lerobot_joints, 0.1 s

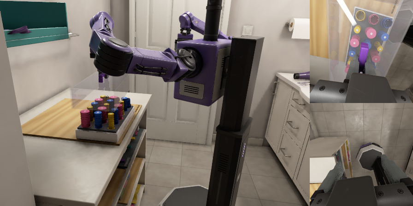R joints 157 89 53 123 46 151 -148, 353 -372 1062, 0 0 -100, -83 -55 0, 94. L joints 138 78 63 123 -26 -127 28, 389 316 1032, 1 0 -100, -88 -47 -1, 16. Torso joints 692. Camera -314 1008 1266, 50 -79 -34, -84 -55 4
{"right_j1.pos": 156.6, "right_j2.pos": 89.1, "right_j3.pos": 53.2, "right_j4.pos": 123.4, "right_j5.pos": 45.6, "right_j6.pos": 151.1, "right_j7.pos": -148.2, "right_grip.pos": 100, "left_j1.pos": 137.8, "left_j2.pos": 78.2, "left_j3.pos": 63.4, "left_j4.pos": 123.2, "left_j5.pos": -26.0, "left_j6.pos": -127.4, "left_j7.pos": 28.0, "left_grip.pos": 17, "t1.pos": 691.8}

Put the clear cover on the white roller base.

{"right_j1.pos": 156.5, "right_j2.pos": 89.2, "right_j3.pos": 53.2, "right_j4.pos": 123.4, "right_j5.pos": 45.5, "right_j6.pos": 151.1, "right_j7.pos": -148.3, "right_grip.pos": 100, "left_j1.pos": 140.8, "left_j2.pos": 84.2, "left_j3.pos": 62.9, "left_j4.pos": 128.0, "left_j5.pos": -22.2, "left_j6.pos": -133.2, "left_j7.pos": 29.3, "left_grip.pos": 6, "t1.pos": 691.9}
